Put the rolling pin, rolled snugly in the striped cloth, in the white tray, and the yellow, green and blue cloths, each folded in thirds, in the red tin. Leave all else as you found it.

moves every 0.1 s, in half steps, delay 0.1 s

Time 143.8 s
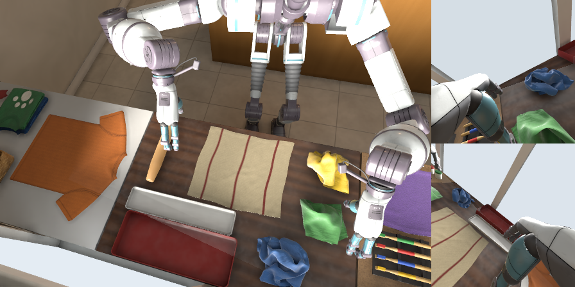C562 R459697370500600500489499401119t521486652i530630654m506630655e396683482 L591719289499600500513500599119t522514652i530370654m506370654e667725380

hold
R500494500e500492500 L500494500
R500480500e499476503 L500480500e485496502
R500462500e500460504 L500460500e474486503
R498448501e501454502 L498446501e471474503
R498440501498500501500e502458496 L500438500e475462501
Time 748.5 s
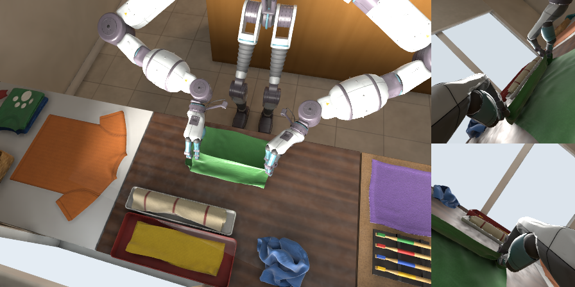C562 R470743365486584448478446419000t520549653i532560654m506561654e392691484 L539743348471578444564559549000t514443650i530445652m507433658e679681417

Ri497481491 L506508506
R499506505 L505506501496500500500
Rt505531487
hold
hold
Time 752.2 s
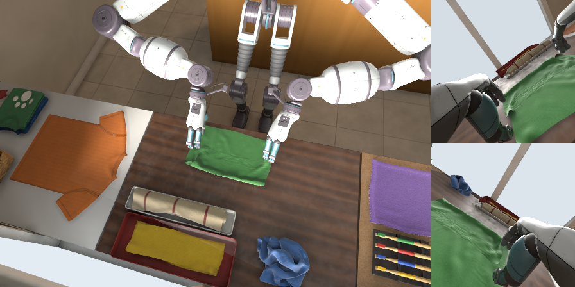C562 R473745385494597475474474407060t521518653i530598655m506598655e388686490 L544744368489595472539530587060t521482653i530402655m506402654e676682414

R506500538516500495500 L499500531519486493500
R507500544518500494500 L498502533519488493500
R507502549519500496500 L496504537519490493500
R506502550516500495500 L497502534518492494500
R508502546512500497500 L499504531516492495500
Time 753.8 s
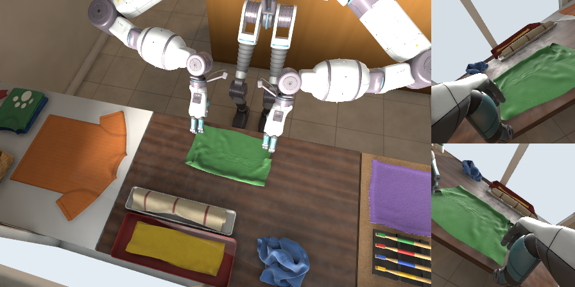C562 R476748406500600499474499404060t521518653i530598655m506598655e385681494 L543748382500600501527499596060t521482653i530402655m506402654e667685407

R503516505502500499500 L499516503
R501514502 L501516502
R499514503 L501514502
R500514504498500501500 L502512503
R501512506496500500500 L502510508498500501500
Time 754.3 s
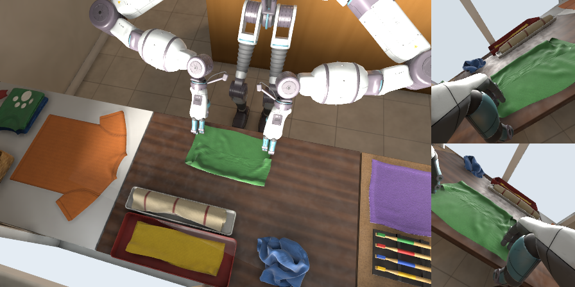C562 R477751407500600500474500404060t521518653i530598655m506598655e385683494 L544752382501600502527498596060t521482653i530402655m506402654e667685407

R503514512486500504500 L503510512497500502500
R505520516478500506500 L504510519494500501500
R506522522471500510500i500498500e504528530 L507510524490500503500
R507522524467500510500e505530532 L509512527488500503500i500502500
R507520524468500509500m500497500 L508512526486500504500i500502500
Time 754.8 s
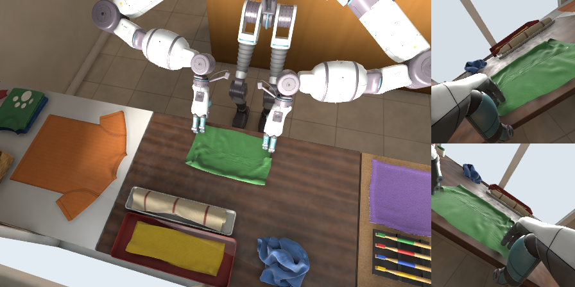C562 R477754409495598482474481405062t521518653i530599655m506601654e386688501 L544753386498600495527505596061t521482653i530401655m506401654e669688410

R507518519472500507500 L507512524484500505500i500502500
R505516516476500507500m500496500 L506514522480500505500
R504516514479500508500m501496500 L506516522476500507500e510522522
R504514514481500507500m501495500 L506518522474500508500i500500499m500502501
R504514511482500506500 L507518519472500507500
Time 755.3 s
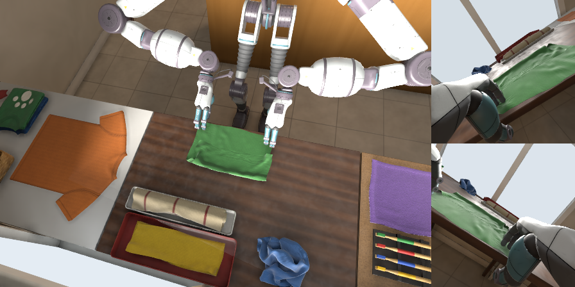C562 R478756412488590459476457413061t521518653i530598655m506600655e388695507 L546755391493597477526524594060t521482653i530403655m506400654e671693415

R504514511484500505500m500495499 L507518519472500507500i500499500
R504514511484500505500 L504518519474500508500m500505500
R503514510484500505500i501499500m500495499 L505516516474500508500
R503512510486500504500e506512506 L505516516476500507500m500506499e500524521
R503512510486500504500m500495499 L505516516476500507500e498522517
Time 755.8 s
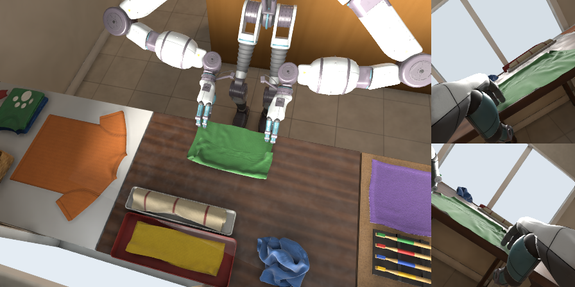C562 R479758414485583446478444420061t521518653i530599655m506599654e389699510 L546757393488589457524545586061t521482653i530402654m506400655e673700421

R503512510486500504500 L504516514478500506500
R502512508486500504500 L504516514478500506500m500505499
R502512511486498504500i499498499 L505516513478500506500
R502512511486500504500m499496500 L504516514478500506500
R503512510486500504500 L504514514478500506500
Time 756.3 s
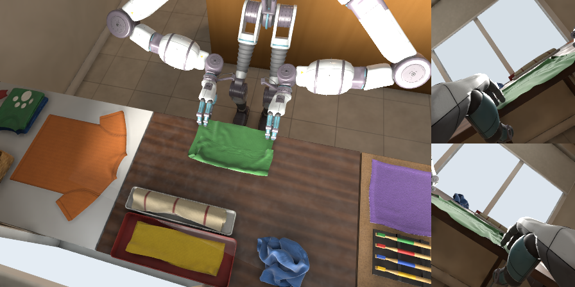C562 R479759416482575436480433428060t521518653i530599655m506598654e391702512 L547759396483578439521563575060t521482653i530402655m506401655e672705426

R504510507488500503500i500498500 L502512511482500506500
R503510505490500503500 L502512508487500505500
R500508504494500501500 L502508503492500502500i500501500
Le498502497
Rm501496499 Li500502500m500505499
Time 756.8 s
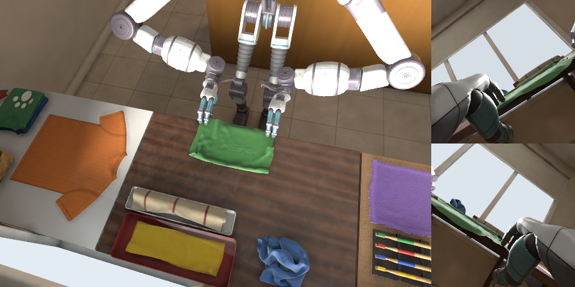C562 R480760417481567428482425436060t521518653i530599654m505598655e393706513 L548761398480567428518574564060t521482653i530401655m506402654e671710428

hold
Ri500497501
R499504498500500500500t500503500i500496500m500499500 L500504500500500500500t500497500i500504500m500501500
R499504498497500502500t500507500i500493500 L500502500497500502500t500493500i500507500
R498502497495500503500t500510500i500490500m500500501 L501502497493500504500t500490500i500510500m500500501
R500502496492500502500t500511500i499500500 L500500496490500503500t500489500i500499500m500499500
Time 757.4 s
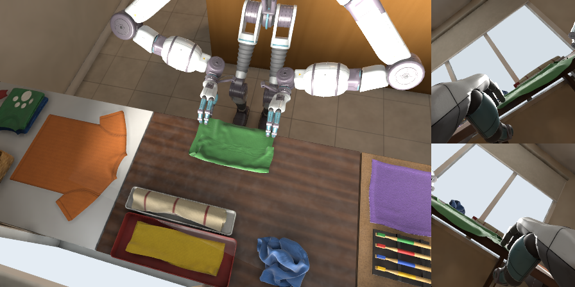C562 R480760417480565427483424437055t521522653i530597655m506598654e393707513 L548761398479565427517576563055t521478653i530403655m506402654e671710428

R500500496490500503500t500510500i500501500m500501500e505504493 L500500496491500501500t500490500i500498500m500499500
R498500497490500503500t500510500 L498500497492500502500t500491500
R498496497492500502500t500500499i500495499m500497499 L499498498490500503500t500501500i500505500m500502500
R499500498492500502500t501507498i500488499m500493499 L500498500490500503500t501493498i500513499m500507499
R502498499492500502500t500500501i500498500m500497500 L500496500492500502500t500499500i500503500m500503500
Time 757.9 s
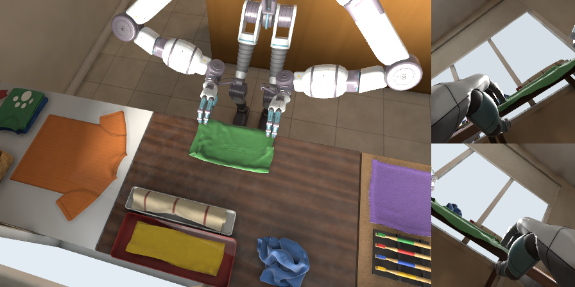C562 R479759416479559422484420443042t521534653i530596655m506598654e394707513 L547760397478559423516580557044t521466653i530403655m506402655e670711429

R502498499492500502500t500500501i500499501m500496501 L499498498494500501500i500501500m500504500
R499496498t500499501i500497501m500495501 L499498498494500501500t499501501i500502500m500506500
R499498498496500500500t500502500i500492500m500491500 L501496497t500499500i500508500m500509500
R499496498i500489500m500489500 Lt500498500i500510500m500511500
R500496500498500501500i500493500m500494500 L500496500498500501500i500505500m500510500
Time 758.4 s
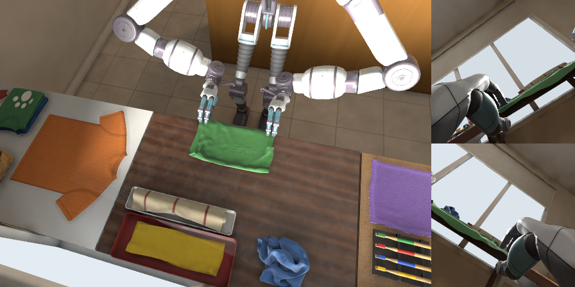C562 R479758416478554419485416448030t522536653i530586655m506587655e395709512 L547759396477555419514584553031t521464653i530414655m506413654e670712429

R500496500498500501500i500494500m500494500 L500496500i500506500m500505500
R500498500t500507498i500493498m500497499 L500496500498500501500t500497499i500504499m500501499
Rt501517495i500488496m500494497 Lt501486496i500511497m500505498
Rt500499500i500498499m500497499 Lt500500499i500502500m500501500
Ri500499500m500499501 Lt500494499i500506499m500503500
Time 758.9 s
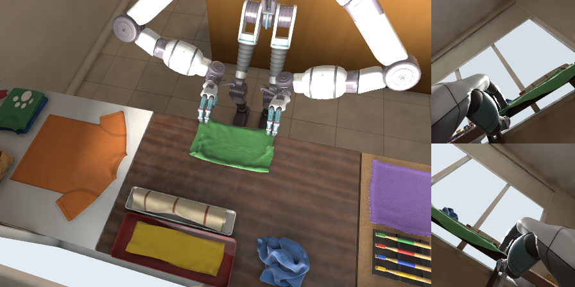C562 R479757415478553418486415449011t522547651i530578654m506578653e395708513 L547758396477553419514585552014t522456651i530422654m506421653e670712429

Lt501491497i500510497m500504499
Rm500500501 Lt501489497
Ri500499500 Lt500494499i500509498
Lt499503501i500503499
Lt499506502i500501500m500500501
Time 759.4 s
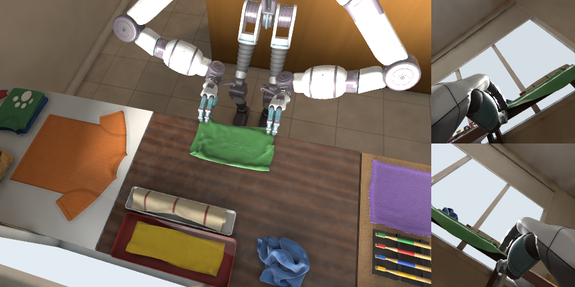C562 R479757416478553418486415449021t521538653i530579655m506579655e395709513 L547758396477553418514585551003t523448649i530426653m506424653e670712429

R499502498i500499500 Lt499507502
Rm500499499 Li500501501
Lt500504502i500500501
Lt500503501
hold
Ri500498500
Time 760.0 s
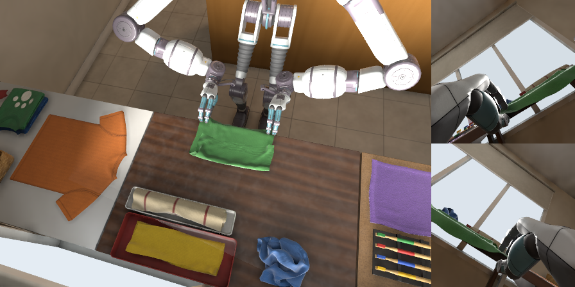C562 R479757416478553418486415449022t521537653i530579655m506579654e395709513 L547758397477553418514585551013t521458652i530426654m506424654e670712429

Rt500502500i500496500m500497500 Lt501496499i500503499m500502499
R499498498t500504500i500494500m500495500 L500502496t501487496i499509497m500505498
R499496498502500499500t500504500i500493499m500495500 L500498496503500498500t503478492i499515495m501508497
R500496500t500504500i500492499m500494500 L499496498t502478491i499516494m501508497e499494491
R500496500504500500500t500504500i500492499m500494499 L499496498t502484494i500514495
R500496500t500504500m500494499 L499494498
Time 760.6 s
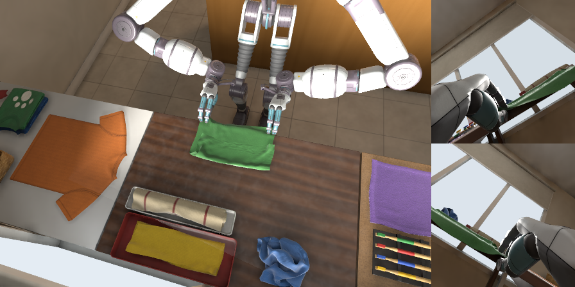C562 R479756416478554419485416448012t522542653i530574655m505575655e394708513 L547757397477554419514584552000t522447649i529429653m506431651e670711428

R500494500t500504500i500498499m500493499 L500494500t502484493i500515494m500503499
R501496502500500500500t500504500 L500494500t502483493i499517494m500503500
R501496502t500504500m500494500 L500494500
R500496500t500504500m500494500 L500494500
R500496500t500504500m500494499 Lt502482492i500518493m500503499
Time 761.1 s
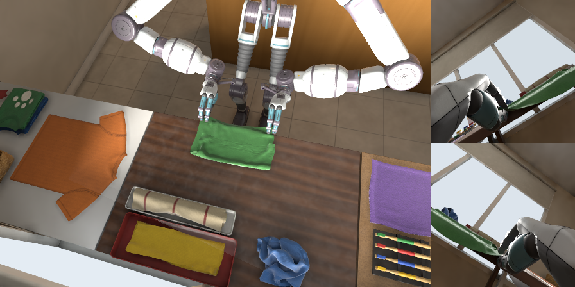C562 R479755416478555419486416447002t522547653i530572655m505568655e394707513 L547755396477554419514584552000t522446650i530429654m506434651e670711428

Rt500504500m501493499 L500498500
Rt499504500
Rt499505500m501498499 Lt502481492
Rt500510497i500494498m500494497
Rt502520492i499487496m501490495
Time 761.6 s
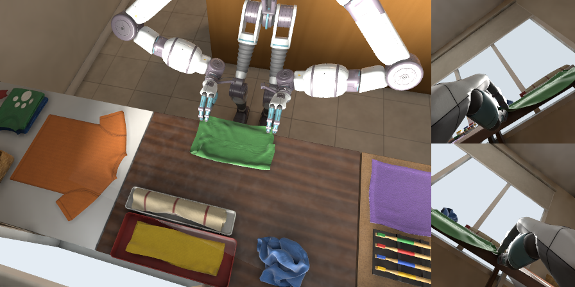C562 R479754416478554419486416447000t522551654i530572655m506565656e394707513 L547755396477554419514584553000t522446650i531430654m506435651e670711428

Rt503529486i499480492m501486493 Li498518493m500503499
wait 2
Lt503480492m500503499
hold
Li498519493
R500502504 L500500504i498519492
R504500514497500499500e502500499 L504496514498500501500t503480491i499520492m500504498
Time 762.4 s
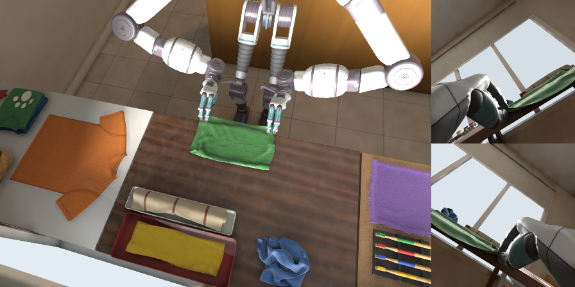C562 R479754416478554419486416448000t522554653i530570654m505564656e394707513 L547755396477554419514584553000t522446651i530430655m506435652e670711428

R507496524496500500500 L507494524496500500500t504479491
R510492529494500501500 L509492532494500501500
R510492533492500502500 L510492533492500502500
R510490533492500502500 L509490532492500502500
R509490532492500502500 L508492530492500502500e500508507
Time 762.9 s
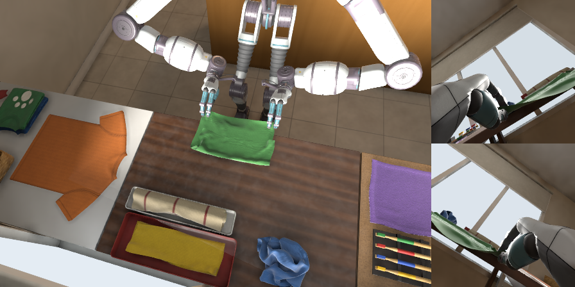C562 R481752422477550417487414452000t522554653i530570654m505563655e394708516 L549753403476550417513586549000t522446651i532431654m506436651e672712432

R508490530492500502500 L508490530492500502500e499508505
R507490528490500503500 L506490531490500503500e498508508
R507488528490500503500 L508488530490498503500e500510512
R509490527492500502500 L506490527492500502500e499508510
R507492524492500502500 L506492522494500501500e500508507
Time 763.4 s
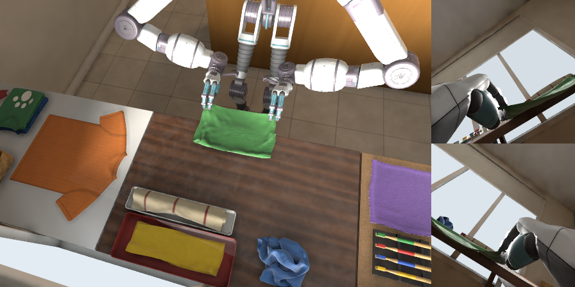C562 R483749429476544414488410457000t522554653i530570654m505563655e395709518 L551750410476544414511590543000t522446651i532431654m506436651e672714433

R504494514 L504494514494500501500
hold
R500500500
hold
hold
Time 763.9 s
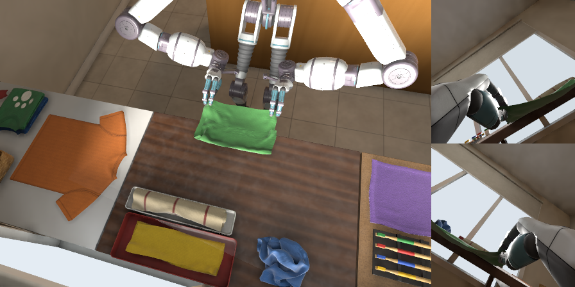C562 R484748432476541412489409460000t522554653i530570654m505563655e395710520 L552749413475541412511591539000t522446651i532431654m506436651e672715434

R500490496 L500490496
R498482492 L498480492502500499500
R496472486e492486491 L497472488
R495470484502500499500 L496470486
R494468482 L494470482502500499500
R494472482503500498500 L495472480
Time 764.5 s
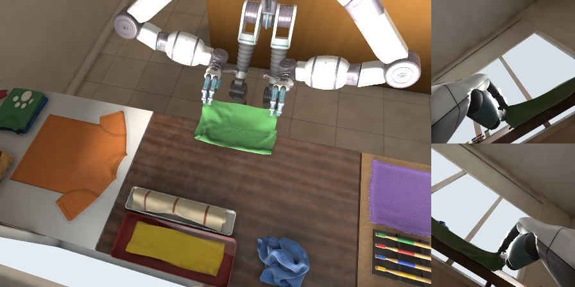C562 R483743430476541412489409460000t522554653i530570654m505563655e394708518 L551744411476542412511591540000t522446651i532431654m506436651e673713433

R494474478 L494472478504500500500
R494474473504500500500 L494474473504500500500e502482483
R492476470506500499500 L492476470506500499500e500480479
R490478467508500498500 L490478467508500498500
R489482465510500497500 L489480465510500497500
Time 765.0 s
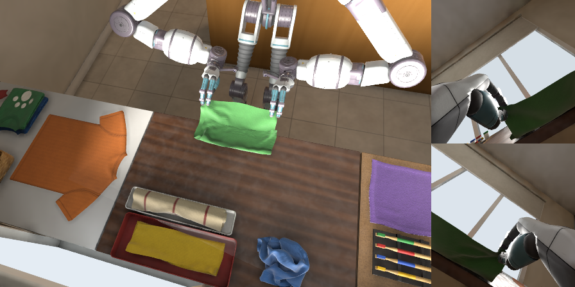C562 R482737424476545414488411457000t522554653i530570654m505563655e392705517 L550738405476545414512589544000t522446651i532431654m506436651e673709430

R491484464510500497500e490480483 L491486464510500497500
R490488467511500496500e492480482 L492490466511500498500
R490494467512500497500e493482483 L493496467512500497500
R491500468516500495500e492484486 L491500468516500495500
R491500468519500493500 L491500468519500493500
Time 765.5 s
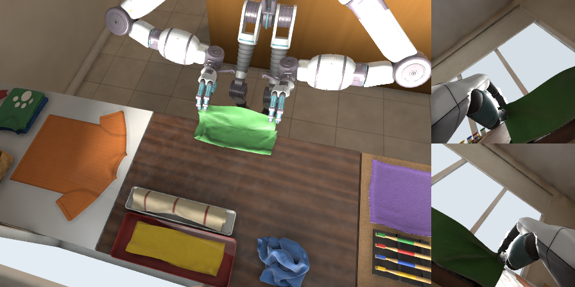C562 R479734415478553418486415449000t522554653i530570654m505563655e389700513 L547735396477554419514584552000t522446651i532431654m506436651e674705426

R491502468522500494500 L493502467522500494500
R491504468524500493500 L493502467525500495500
R492504470526500492500 L492504470525500495500e499474478
R492504474526500492500 L491504473526500492500m501504499e497474474
R493504476527500494500 L493506476527500491500e496474477
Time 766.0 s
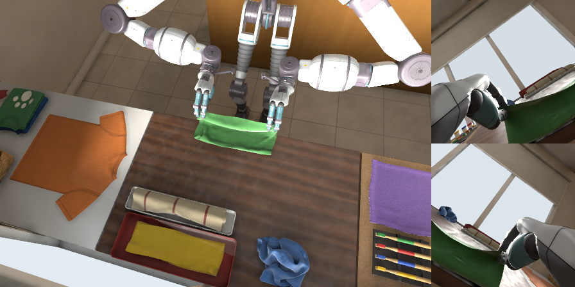C562 R477736408481569430481428434000t522554653i530570654m505563655e388695509 L545736389480569430518572567000t522446651i532431654m506436651e674700422

R494506478528500493500 L494508478528500493500e498476480
R494506478530500492500 L494506478528500493500t503479491i497519492
R493508481532500491500 L495510480532500491500
R493510481532500491500e493470472 L494508478534500492500
R493510481533500490500 L495510480534500492500
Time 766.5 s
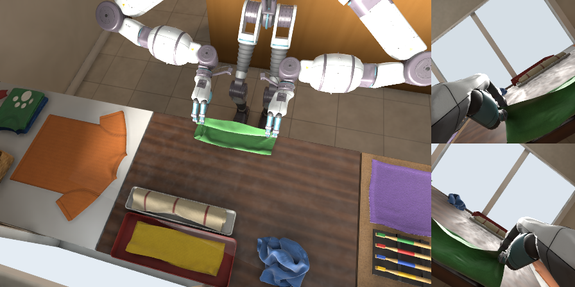C562 R476738403486585449478447418000t522554652i530570654m505563655e386690504 L544739384486585449523552582000t521446651i531431655m506436652e672694417

R496510481533500490500 L496510481532500491500
R495508484533500490500 L495510484532500491500m500505498e489472474
R495508484533500490500 L495512484534500492500
R495510484535500489500 L495512484536500491500
R497512483538500490500 L495512484538500490500t504478491i499520492
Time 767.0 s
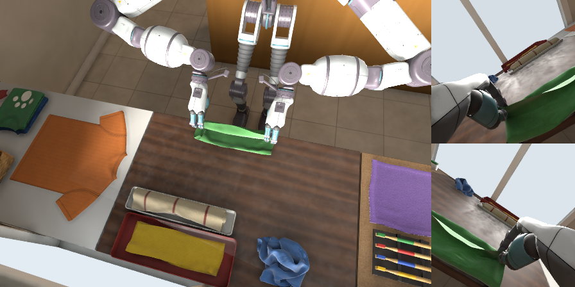C562 R475742400493597475474475407000t522555652i530570654m505563655e385684497 L543742380493597476526525593000t521446651i530431655m506436652e670687411

R496512486538500490500 L496512486538500490500
R495512487536500491500e504480463 L498512485538500490500
R496510489533500490500e505482465 L497512488534500492500
R498508489527500491500e507486468 L497510490528500493500t503477490m500506497
R499506494522500494500 L498508492522500494500
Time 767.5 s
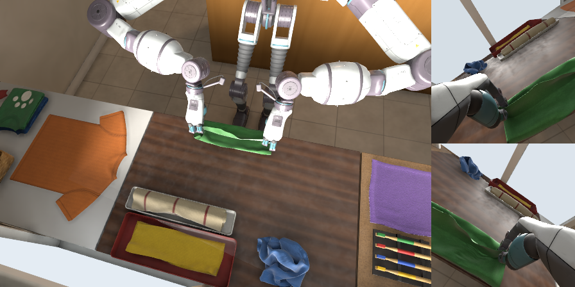C562 R474745398502600506474507404000t522555652i530570654m505563655e386679488 L542746378502600507527493596000t521446651i533432655m506436653e665683405

R500504496512500497500
Li496520491
L501500502500500500500
R498498501500500500500
L500500500
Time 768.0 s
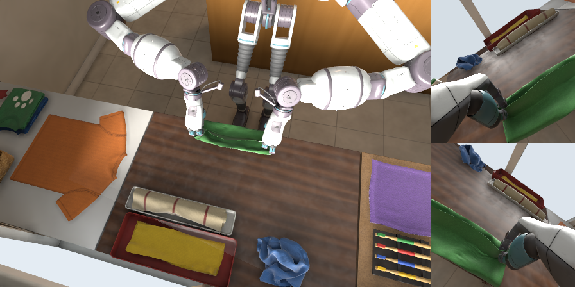C562 R474746397504599517474517405000t522555652i530571654m505563655e387679485 L542747378504598517527482595000t520445651i530432655m505436653e663682403

R500500500
hold
hold
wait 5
R498500497508500498500 L500500496508500498500
R499502494518500494500 L499502494518500494500e487488485
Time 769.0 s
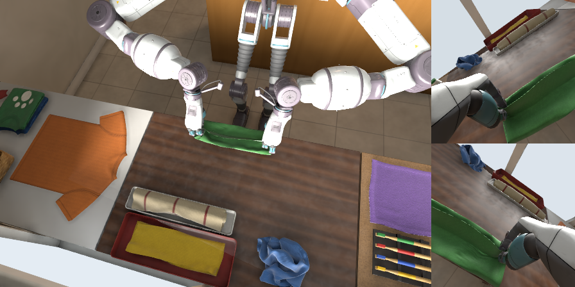C562 R474746397505598517474518405000t522555652i530571654m505563655e387678485 L542747378505598517527482595000t519445651i529432655m505436653e663682403

R497504490524502493500 L498504489524500493500
R497506490527500491500 L496506489526500492500
R497504490526500492500 L497506490524500493500
R499502491520500495500 L498502492520500495500
L500500496512500497500
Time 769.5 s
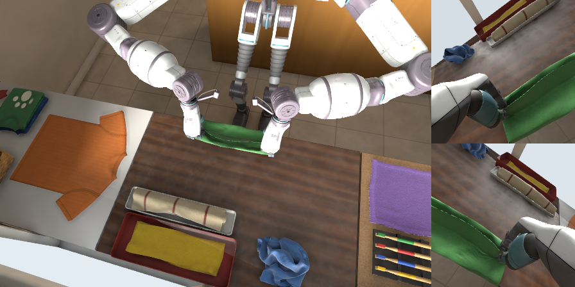C562 R474747396511592538476539411000t522555652i530571654m505563655e389678478 L542748376511592538525461589000t519445651i529432655m505436653e658681399

hold
R501498502500500500500 L501500502
hold
hold
hold
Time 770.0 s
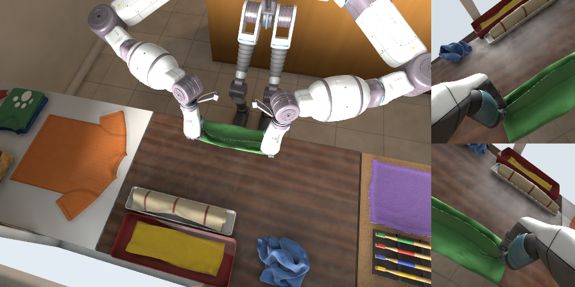C562 R474747396511591539476541412000t522555652i530571654m505563655e390678478 L542747376511591540525459588000t519445651i529432655m505436653e658681399

hold
R499500498t502523489i499483493m501491494 Lt505480491i500518492m501504497
R499500498497500499500t501505496i499496497m501504498 L500500500498500501500t503497497i500504497m501493500
Rt499480501i499514500m501520500 L499498498t502520502i500485500m501481502
R499498498497500502500t499468502i499521501m501527502 L499498498496500500500t501531503i499480500m500478502
R499498498497500502500t499467502i500522501m500522500 L498498497496500500500t501533503i499476501m500483501
R500498496496500500500t500482500i500512500m500514499 L499500498494500501500t500518500i500486500m500488500
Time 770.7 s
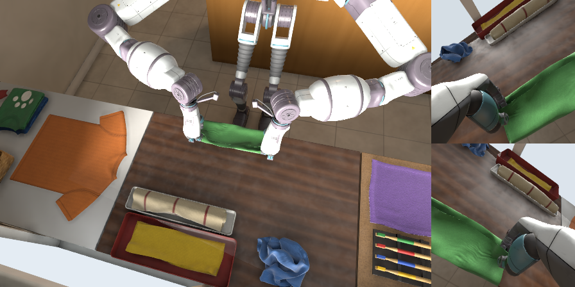C562 R473747395510592537475539411032t521533653i530586655m506584656e389678478 L542747376510592538525461589030t521467653i530416655m506416654e658681399

R498500497494500501500t500494500i500504500 L500500496494500501500t500506500i500494500
R499500494492500502500m500503500 L499500494492500502500
R497502490489500504500i500499500 L497500488489498504500
R494502482484500505500t500501500 L494500482484500505500
R493502476480500505500 L494500478480500505500
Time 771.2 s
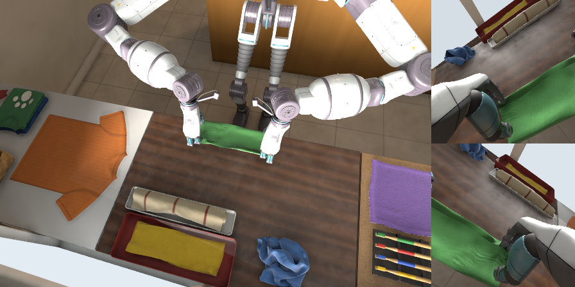C562 R473747394509594532475533409051t521522653i530594655m506593654e389678479 L541747374509594532525467591051t521478654i530407655m506407654e659681399

R492500474478500506500e497498506 L492500474478500506500e505500504
R492502474480500505500 L492502474480500505500e504500502
R492500474481500507500 L491500473481500507500
R492502474482500506500 L494500473482500506500
R493498472484500505500 L493498472484500505500
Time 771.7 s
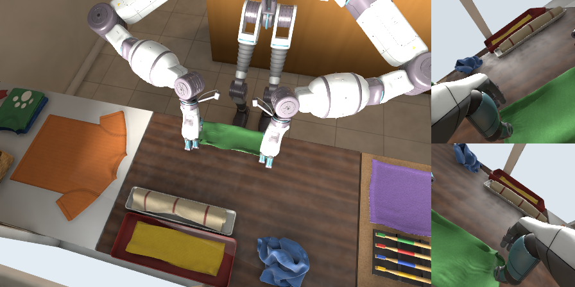C562 R471747386504599514474515405050t521523653i530593655m506593654e389679481 L539748367504599514526485595051t521478654i530407655m506407654e660682401

R492498474484500505500 L492498474484500505500
R494496478484500505500 L493496481486500504500
R497490490486500504500 L498490492486500504500
R500482500486500504500 L500482500486500504500
R502472511486500504500 L503472510486500504500
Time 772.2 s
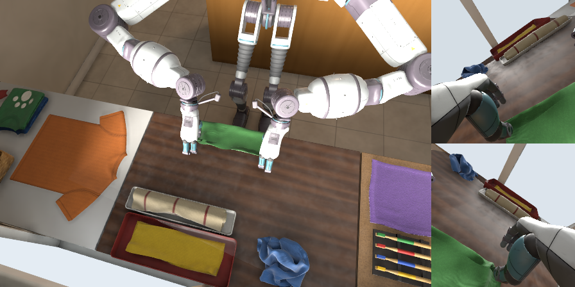C562 R469745380500600501473501404050t521523653i530593655m506593654e388680482 L537746361500600502527498596051t521478654i530407655m506407654e661683402

R505466516486500504500 L505464516486500504500e515488505
R507468519486500504500 L506468518486500504500
R506478522487500505500 L506478522486500504500
R508490530486500504500 L508490530486500504500
R510498538484500505500e493504527 L510496538484500505500
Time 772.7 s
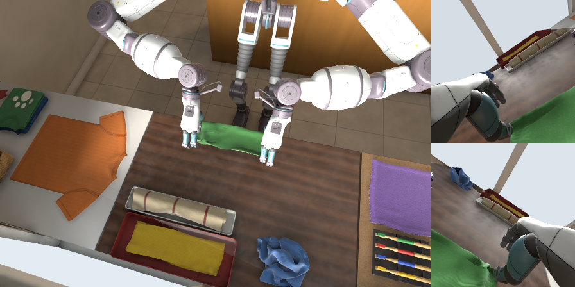C562 R470739384497599490474490404050t521523653i530593655m506593654e387680486 L538740364497600490527510596051t521478654i530407655m506407654e664682403

R514504548482500506500 L513502546482500506500
R514506552482500506500 L514504552481500504500
R515506554481500507500 L513506555481500504500e518520524
R514508552481500507500 L513508555480500505500e518518524
R514510548481500507500 L514508548480500505500
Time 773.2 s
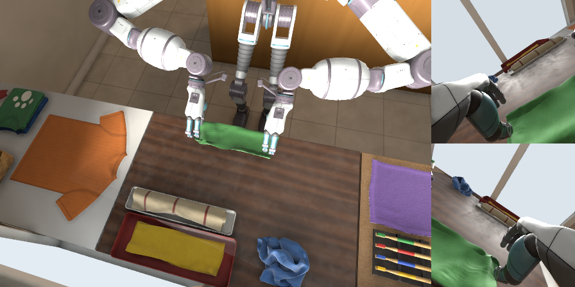C562 R473739394493597475474474407050t521523653i530593655m506593654e385683495 L541739375493597475526526593051t521478654i530407655m506407654e669686409

R513512543480500505500 L512510544480500505500
R512518541478500506500 L510516541478500506500
R509524539476500507500e504528530 L510524541476500507500
R510530538474500508500 L511530540476500507500
R509530536474500508500 L510532538476500507500
